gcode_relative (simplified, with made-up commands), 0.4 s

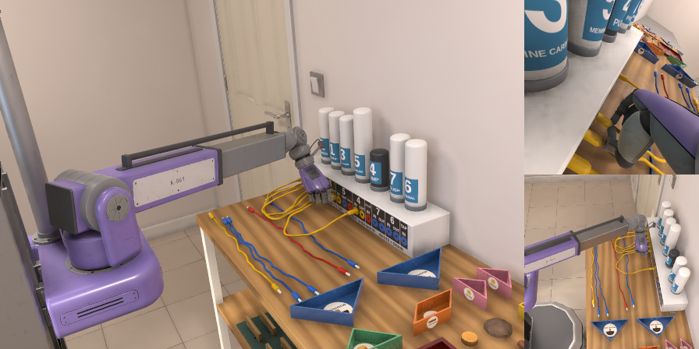R 764 261 29, 17 15 -97, -3 -99 -16, 0, tips 16 37 104, 20 54 102, 6 34 83, -8 30 75, -17 31 66. Base. Camera -8 -1036 767, 37 85 -38, 89 -44 -11

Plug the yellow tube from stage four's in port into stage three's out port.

G91 G1 X11.5 Y2.6 Z0.3 A0.0 B0.2 C-4.2 S0.0
M100 (thumb) 0.7 0.5 -1.0
M100 (index) 0.4 -1.0 -0.4
M100 (middle) 1.1 -1.5 -4.9
M100 (ring) 0.2 -1.1 -4.4
M100 (little) 0.5 -1.0 -5.6
M100 (base) -0.5 -0.1 0.0
